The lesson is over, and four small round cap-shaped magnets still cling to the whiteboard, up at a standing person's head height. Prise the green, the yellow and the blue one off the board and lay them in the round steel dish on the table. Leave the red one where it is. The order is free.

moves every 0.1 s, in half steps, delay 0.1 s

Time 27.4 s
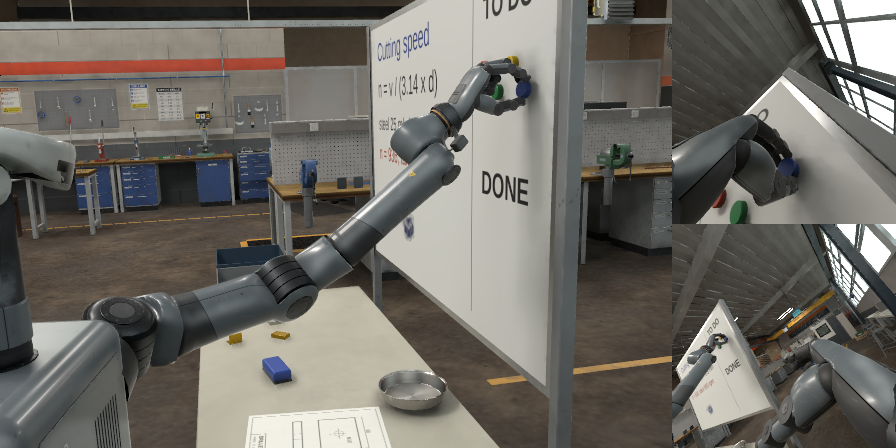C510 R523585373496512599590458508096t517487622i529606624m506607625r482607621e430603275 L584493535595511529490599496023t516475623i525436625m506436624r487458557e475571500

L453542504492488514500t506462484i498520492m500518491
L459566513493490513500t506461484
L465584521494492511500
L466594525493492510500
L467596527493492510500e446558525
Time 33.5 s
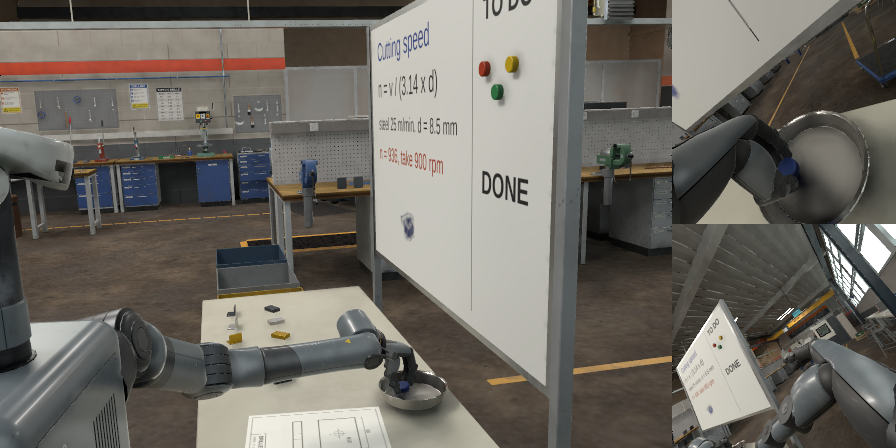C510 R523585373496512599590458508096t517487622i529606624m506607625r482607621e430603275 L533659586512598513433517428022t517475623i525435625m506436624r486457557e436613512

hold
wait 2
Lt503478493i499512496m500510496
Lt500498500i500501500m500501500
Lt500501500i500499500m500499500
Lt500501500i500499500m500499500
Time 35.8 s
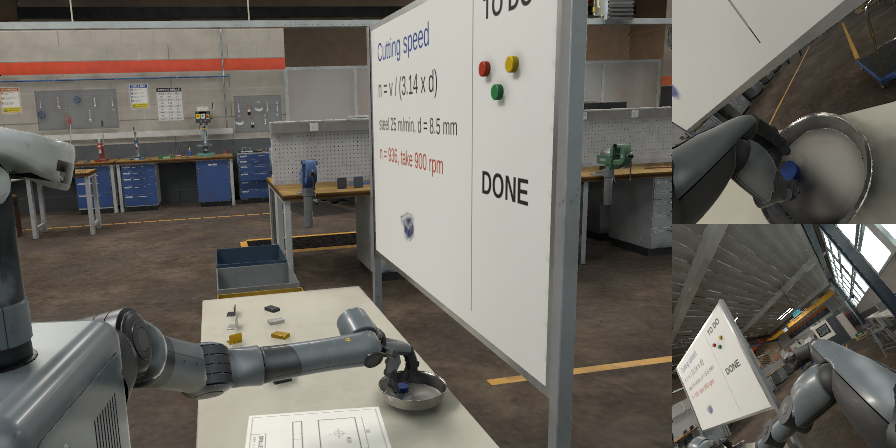C510 R523585373496512599590458508096t517487622i529606624m506607625r482607621e430603275 L533658586512598513433517428036t517480623i526427625m506427625r487460567e436613513

L499460501501500496500
L499442499503502492500m500498500
L500424494503502486500
L504410490504502482500
L510404484504502479500
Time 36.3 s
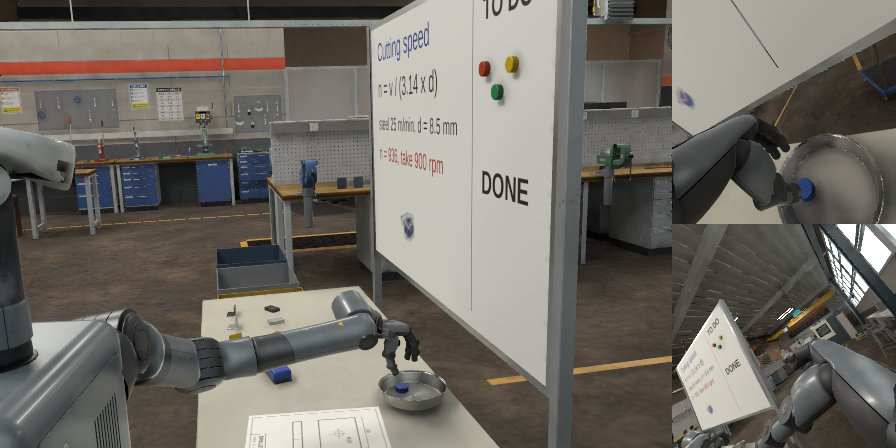C510 R523585373496512599590458508096t517487622i529606624m506607625r482607621e430603275 L533643585520597514434524429046t517485623i526421625m506422625r487460567e432611515

L517402477504502476500
L521400473504502473500
L523400472504504473500
L524400473506504475500
L524400473506502475500e503494503
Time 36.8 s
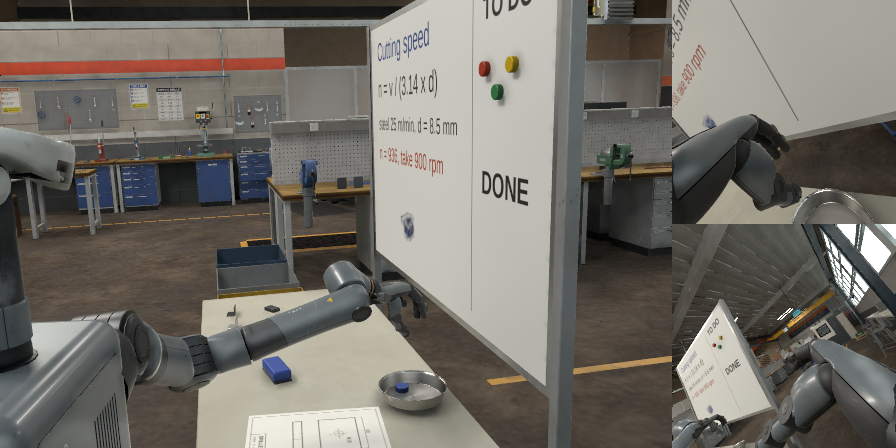C510 R523585373496512599590458508096t517487622i529606624m506607625r482607621e430603275 L539616579542589518440542432046t517485623i526421625m506422625r487460567e428611516

L523400472504502473500
L521400473504504473500
L524400473504504473500
L524400473506502475500
L524402473506502475500
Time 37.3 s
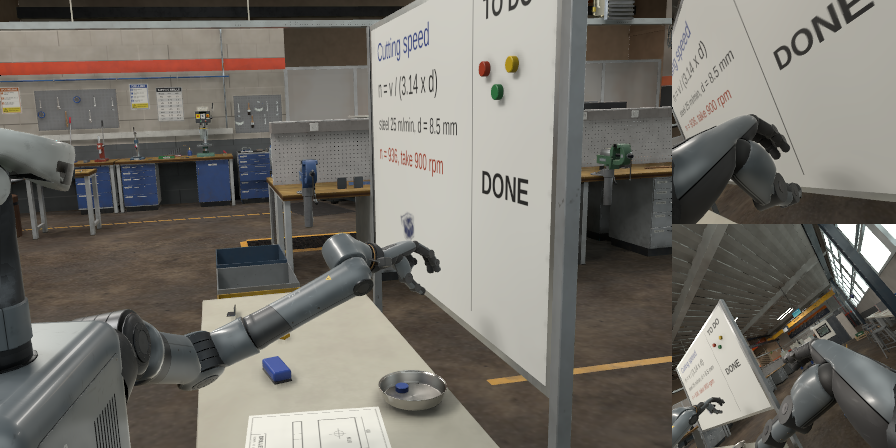C510 R523585373496512599590458508096t517487622i529606624m506607625r482607621e430603274 L547589572562575521450559436046t517485623i526421625m506422625r487460567e431609516

L524402473506504475500
L524402473506504472500
L524402473506502472500e535488493
L524402473506502475500
L524400473506502475500
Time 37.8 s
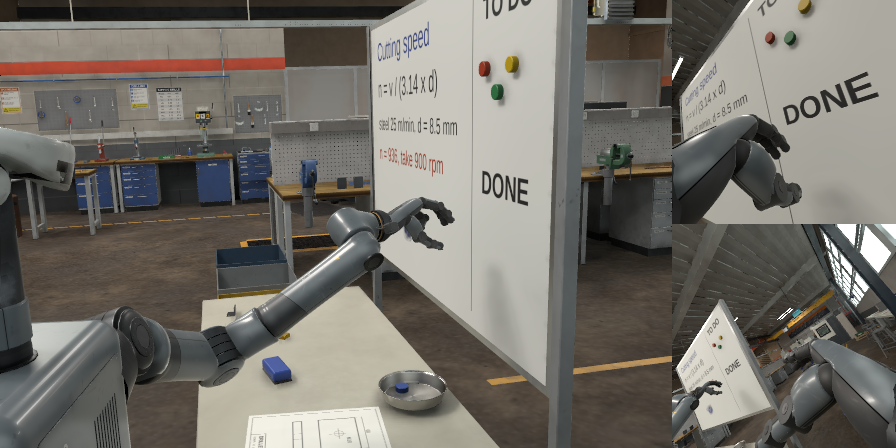C510 R523585373496512599590458508096t517487622i529606624m506607625r482607621e430603274 L554562565579557523465572441046t517485623i526421625m506422625r487460567e440607515

L523402472504504473500
L524402473504504473500
L524400473506502472500
L524402473507502473500
L524402473507502473500
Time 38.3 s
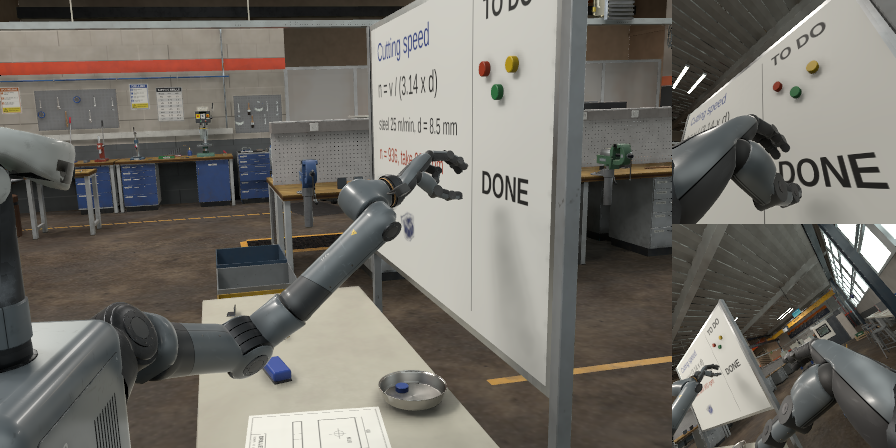C510 R523585373496512599590458508096t517487622i529606624m506607625r482607621e430603275 L562534558591535523482582445046t517485623i526421625m506422625r487460567e454601510

L524402473506502472500
L524402473504504473500e558458467
L525402475506504475500e557452463
L523406475506502475500e559452455
L521414476504502476500e558448450
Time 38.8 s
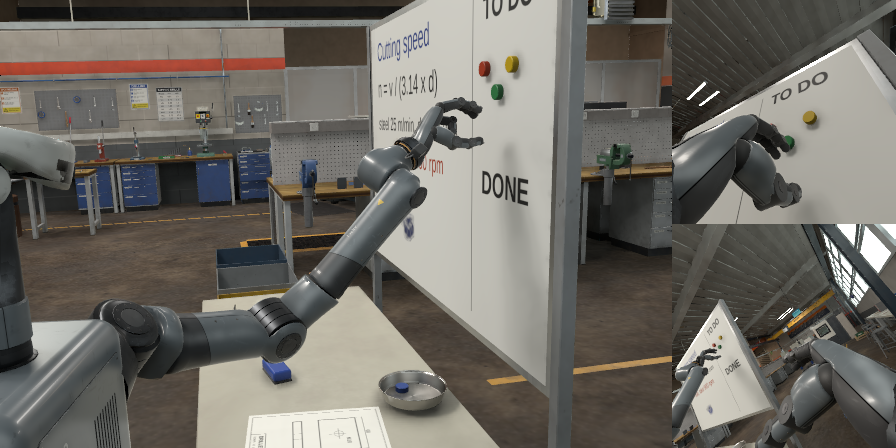C510 R523585373496512599590458508096t517487622i529606624m506607625r482607621e430603275 L569507551597511521501586450047t517485623i526421625m506422625r487460567e470591502

L517434483504502482500e542456458
L510458490503500489500e527470470
L504482496501500493500e513488484
L500494500e504498493
hold
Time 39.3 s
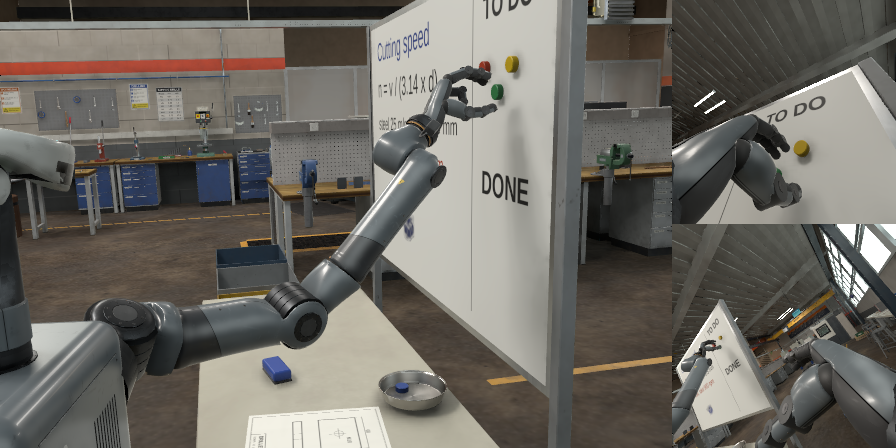C510 R523585373496512599590458508096t517487622i529606624m506607625r482607621e430603274 L573494547598499520511587452047t517485623i526421625m506422625r487460567e479581493

hold
hold
R500490500e500488500 L500490500e501490499
R500472500e500472500 L499474501e501472499
R499458501e500460500 L497458500e500458500
R497452500e500454500 L497452500e499452501
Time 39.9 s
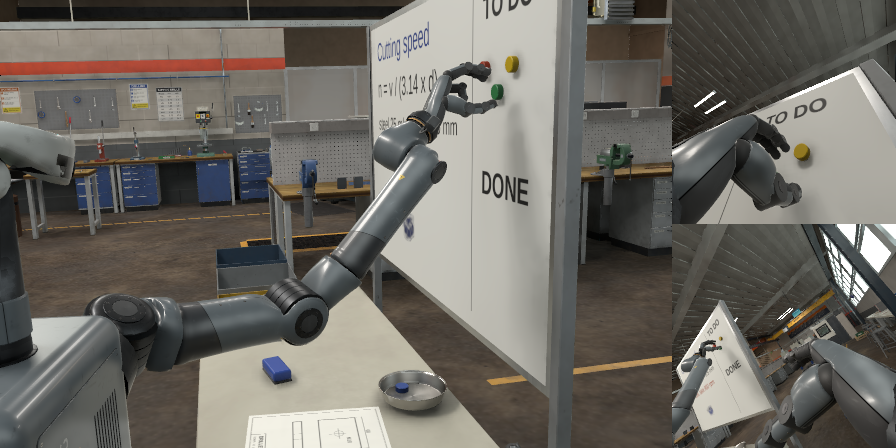C510 R523582373496512599590458508096t517487622i529606624m506607625r482607621e431600274 L573491548598498520511587452047t517485623i526421625m506422625r487460567e480578493

R499452499e500454500 L499450499e500452500
R501460499e500458500 L500460500e500460500
R500476500e499472501 L501476501e500474500
R500492500 Le499492499
L500500500
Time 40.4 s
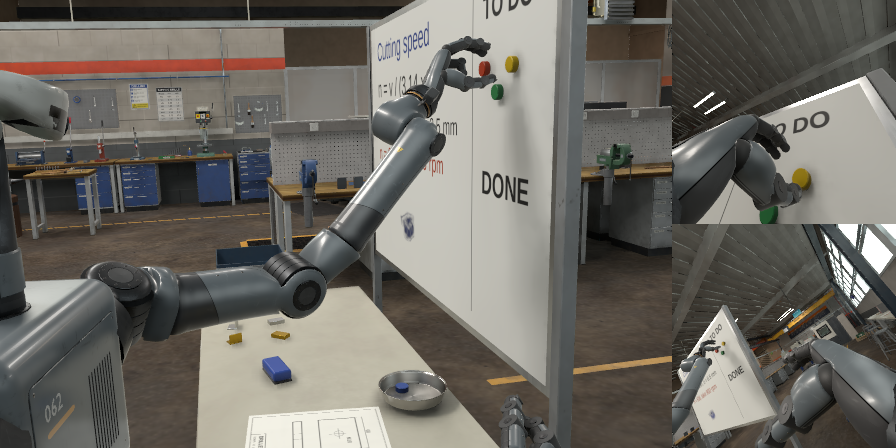C510 R523571373496512599590458508096t517487622i529606623m506607625r482607621e431589274 L573480548598499520511587452047t517485623i526421625m506422625r487460567e480567493

hold
hold
hold
L508498503
L520500506
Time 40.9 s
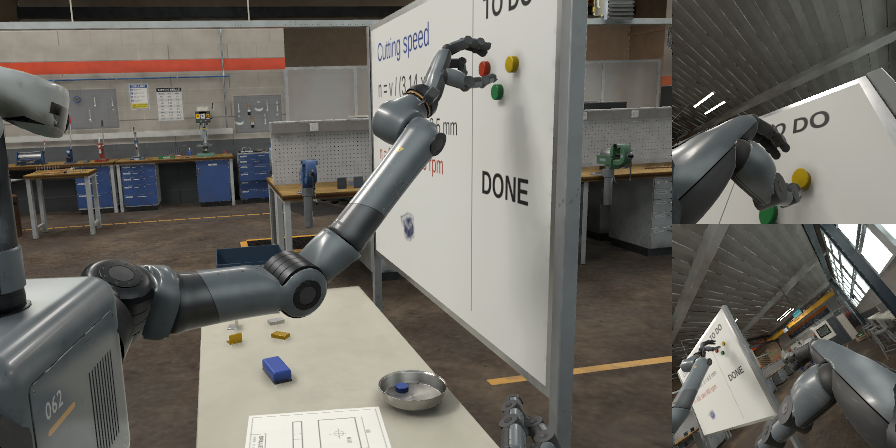C510 R523571373496512599590458508096t517487622i529606623m506607625r482607621e430589275 L573480547598499520511587452047t517485623i526421625m506422625r487460567e480568493

L533502507
L540500508500498500500
L537498508
L531500506
L520500503
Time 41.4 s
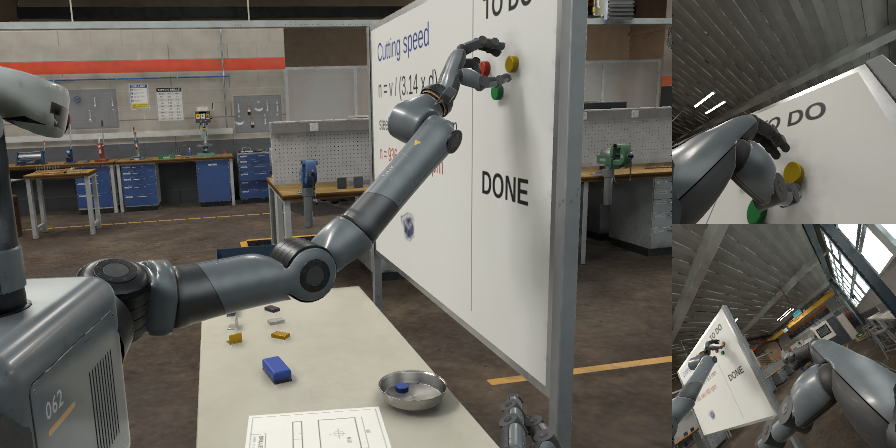C510 R523571373496512599590458508096t517487622i529606623m506607625r482607621e430589275 L581481549598499521511587452047t517485623i526421625m506422625r487460567e484558486

L511498503
hold
L501500501
hold
hold
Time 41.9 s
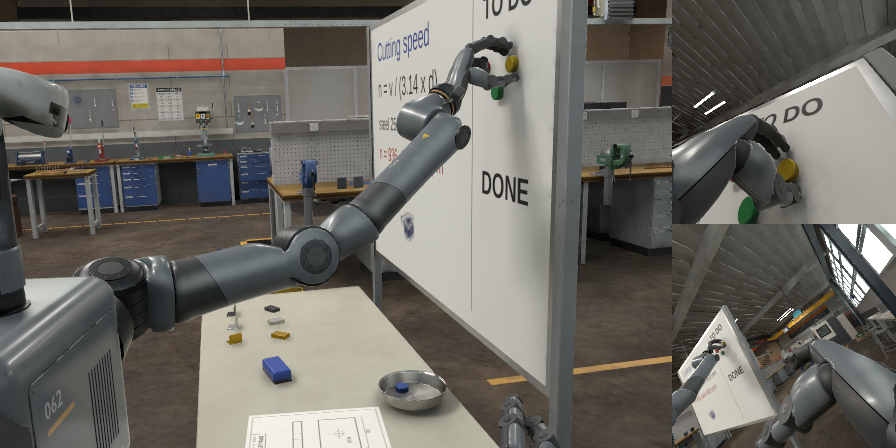C510 R523571373496512599590458508096t517487622i529606623m506607625r482607621e430589275 L584481550598499520511587452047t517485623i526421625m506422625r487460567e486553483

Lt500497500i500503500m500503500
Lt500495500i499506500m500505500
Lt500495500m500505500
Lt500495500i499506500m500505500
Lt500496500i499506500m500505500
Lt500496500i499506500m500505500
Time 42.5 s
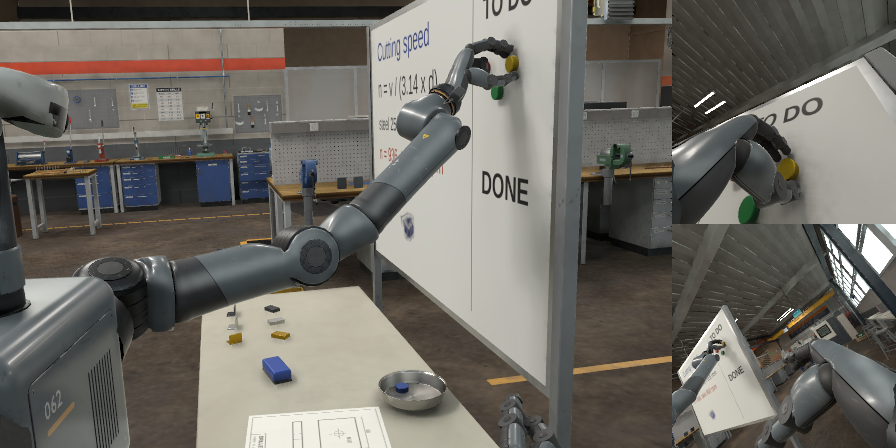C510 R523571373496512599590458508096t517487622i529606623m506607625r482607621e430589275 L584481550598499520511587452037t517481623i526428625m506427625r487460567e486553483

Lt500496500i499507500m500505500
Lt500496500i499507500m500505500
Lt501500500i499507500m500505500
Lt500501500i500501499m500505500
Lt500497500i500504499m500501500
